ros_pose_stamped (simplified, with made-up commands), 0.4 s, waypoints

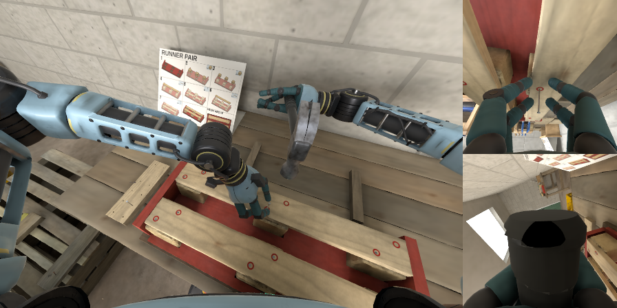R 565 -102 247, 21 98 0, -31 7 -95, 0, tips 19 23 127, 19 33 141, -19 10 140, -19 -11 139. L 304 -73 103, -10 -47 -87, 97 -23 1, 23, tips 19 20 131, 19 -19 131, -19 -18 131, -19 17 131. Base. Head 0 50. Camera 131 -2 514, 63 0 -77, 0 -100 0
right_pose: {position: {x: 0.5646, y: -0.1015, z: 0.2472}, orientation: {x: -0.681, y: 0.189, z: 0.039, w: 0.707}}
right_gripper: {position: 0.0000}
right_thumb: {thumb_x: 0.0186, thumb_y: 0.0234, thumb_z: 0.1267}
right_index: {index_x: 0.0186, index_y: 0.0330, index_z: 0.1411}
right_middle: {middle_x: -0.0186, middle_y: 0.0104, middle_z: 0.1396}
right_ring: {ring_x: -0.0186, ring_y: -0.0107, ring_z: 0.1394}
left_pose: {position: {x: 0.3035, y: -0.0732, z: 0.1030}, orientation: {x: 0.761, y: 0.599, z: -0.192, w: 0.160}}
left_gripper: {position: 0.0227}
left_thumb: {thumb_x: 0.0185, thumb_y: 0.0201, thumb_z: 0.1308}
left_index: {index_x: 0.0186, index_y: -0.0188, index_z: 0.1312}
left_middle: {middle_x: -0.0186, middle_y: -0.0176, middle_z: 0.1310}
left_ring: {ring_x: -0.0186, ring_y: 0.0174, ring_z: 0.1310}
base: {forward: 0.0000, left: 0.0000, turn_left: 0.000}
head: {pan: 0.002, tilt: 0.880}

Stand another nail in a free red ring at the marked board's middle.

right_pose: {position: {x: 0.5646, y: -0.0915, z: 0.2352}, orientation: {x: -0.692, y: 0.173, z: 0.032, w: 0.700}}
right_thumb: {thumb_x: 0.0178, thumb_y: 0.0565, thumb_z: 0.0897}
right_index: {index_x: 0.0186, index_y: -0.0249, index_z: 0.1231}
right_middle: {middle_x: -0.0196, middle_y: 0.0012, middle_z: 0.1372}
right_ring: {ring_x: -0.0186, ring_y: -0.0103, ring_z: 0.1388}
left_pose: {position: {x: 0.3154, y: -0.0132, z: 0.1230}, orientation: {x: 0.749, y: 0.592, z: -0.233, w: 0.187}}
left_gripper: {position: 0.0612}
left_thumb: {thumb_x: 0.0185, thumb_y: 0.0387, thumb_z: 0.1309}
left_index: {index_x: 0.0186, index_y: -0.0382, index_z: 0.1312}
left_middle: {middle_x: -0.0186, middle_y: -0.0384, middle_z: 0.1310}
left_ring: {ring_x: -0.0186, ring_y: 0.0380, ring_z: 0.1309}
base: {forward: 0.0001, left: -0.0008, turn_left: 0.001}
head: {pan: 0.000, tilt: 0.881}
